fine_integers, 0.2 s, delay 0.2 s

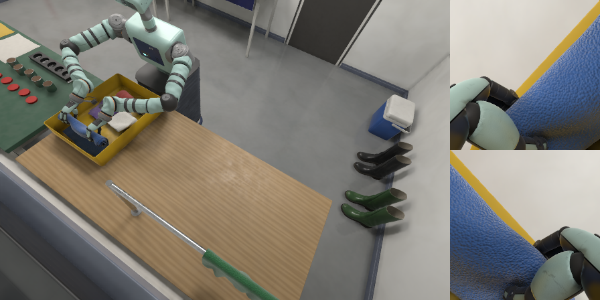R 677 -96 881, 39 -1 -92, 92 -2 39, 19, tips 13 23 104, 17 55 105, 4 55 105. L 681 84 881, 40 -1 -92, -92 2 -40, 21, tips 13 -22 105, 18 -55 105, 4 -55 105. Base. Camera 910 901 1832, -49 -19 -85, -51 86 10
67690,-9595,88075,20183,19709,4014,1934,1307,2308,10424,1731,5482,10508,353,5523,10545,68144,8376,88074,-19707,20246,-4221,2102,1311,-2156,10496,1776,-5541,10512,370,-5494,10510,0,0,0

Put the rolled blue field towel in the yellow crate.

66274,-9519,85537,20549,20053,3464,1716,1291,2461,10394,1729,5371,10479,353,5497,10559,66734,8440,85512,-20127,20645,-3630,1824,1317,-2354,10457,1772,-5428,10466,369,-5418,10485,8,-26,-1
